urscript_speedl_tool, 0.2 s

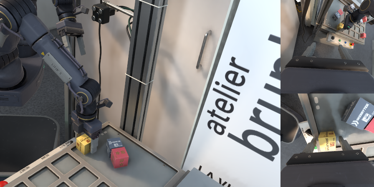R -97 763 773, 0 100 0, 73 0 -69, 78. L -187 563 1075, 35 75 -56, -49 -36 -80, 78. Camera 792, 7 56 82, 99 -13 0

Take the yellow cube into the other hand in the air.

speedl(in_tool([0.000, 0.000, 0.000, 0.00, 0.00, 0.00]), a=5) # right
rq_move(148) # right
speedl(in_tool([0.000, 0.000, 0.000, 0.00, 0.00, 0.00]), a=5) # left
rq_move(74) # left
